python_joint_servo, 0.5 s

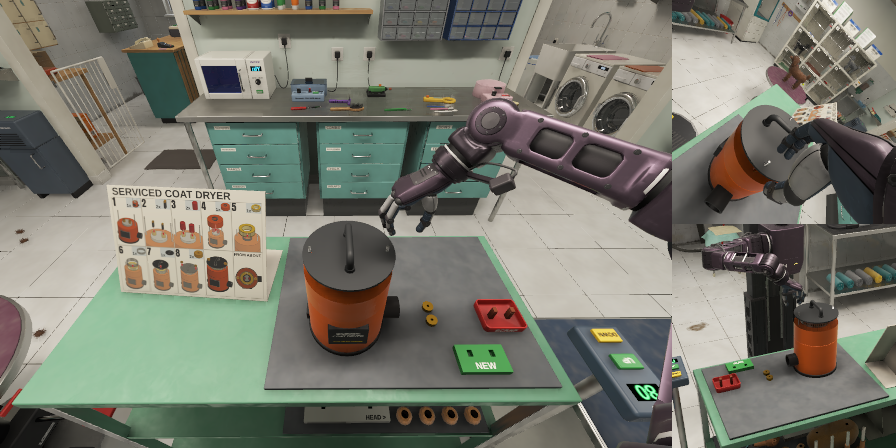R joints 105 55 -97 93 128 -71 -53, 480 -163 329, -1 1 -100, 5 100 1, 38, tips 13 14 104, 20 64 105, 5 65 105, -9 34 55, -18 34 49. Torso joints 744. Base. Camera 135 -10 653, 75 -6 -66, -8 -100 0
arm.servo_j([1.825, 0.953, -1.696, 1.624, 2.233, -1.231, -0.919])
arm.gripper.move(0.038)
arm.move_thumb(0.013, 0.014, 0.104)
arm.move_index(0.020, 0.064, 0.105)
arm.move_middle(0.005, 0.065, 0.105)
arm.move_ring(-0.009, 0.034, 0.055)
arm.move_little(-0.018, 0.034, 0.049)
torso.move(0.744)
base.move(0.000, 0.000, 0.000)

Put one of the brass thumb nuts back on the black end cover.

arm.servo_j([1.660, 1.097, -1.677, 1.515, 2.222, -1.323, -1.251])
arm.move_little(-0.018, 0.033, 0.050)
